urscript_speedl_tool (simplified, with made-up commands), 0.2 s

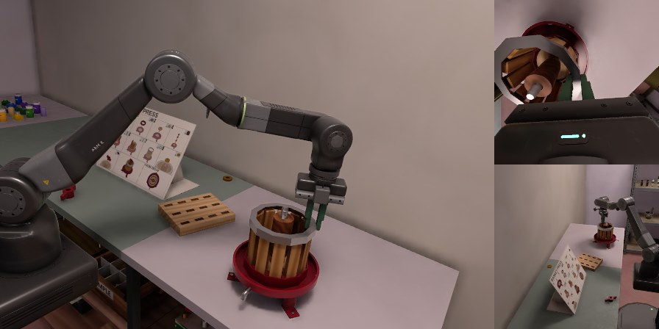R 209 443 753, -1 100 -1, 99 1 -12, 15. Base. Camera 643, 4 38 93, 99 -11 0

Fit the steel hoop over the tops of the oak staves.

speedl(in_tool([0.000, 0.000, 0.000, 0.00, 0.00, 0.00]), a=5)
rq_move(182)
set_base([0.000, 0.000, 0.00])
